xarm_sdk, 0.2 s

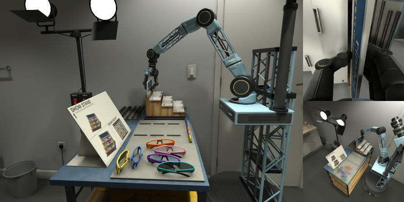R 693 -280 213, 13 0 -99, 99 -1 13, 0, tips 0 -13 175, 30 10 177, 0 10 178, -30 10 178. Base. Camera 527 1260 452, 10 -97 -22, -100 -9 -3
arm.set_servo_cartesian([693.2, -280.3, 212.7, 172.4, -0.2, 89.2])
arm.set_gripper_position(0)
arm.move_thumb(0.0, -13.4, 174.8)
arm.move_index(30.3, 9.7, 177.4)
arm.move_middle(0.0, 9.9, 177.5)
arm.move_ring(-30.3, 10.1, 177.6)
base.move(0.0, 0.0, 0.0)

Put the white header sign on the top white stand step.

arm.set_servo_cartesian([696.0, -280.1, 209.6, 172.4, -0.1, 89.2])
arm.move_thumb(0.0, 8.0, 163.6)
arm.move_index(30.3, -0.9, 173.1)
arm.move_middle(0.0, -0.8, 173.0)
arm.move_ring(-30.3, -0.7, 173.0)
